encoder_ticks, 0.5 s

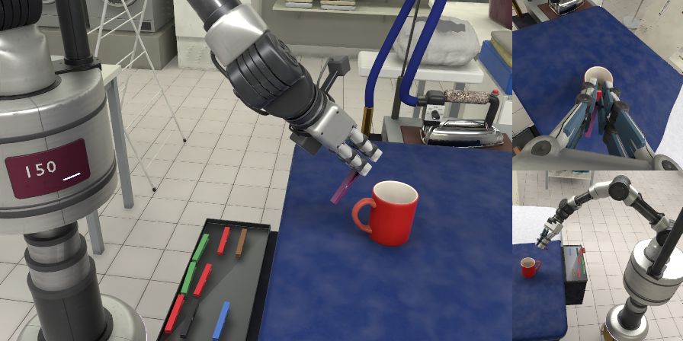R joints -20 55 78 67 47 66, 586 384 1091, 6 73 -68, 100 -9 0, 10. Torso joints 202. Camera 1045 -168 1471, -69 51 -51, 59 81 1
1822,2669,2940,2811,2577,2799,10,202

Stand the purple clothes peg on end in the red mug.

1815,2675,2922,2825,2579,2807,0,202
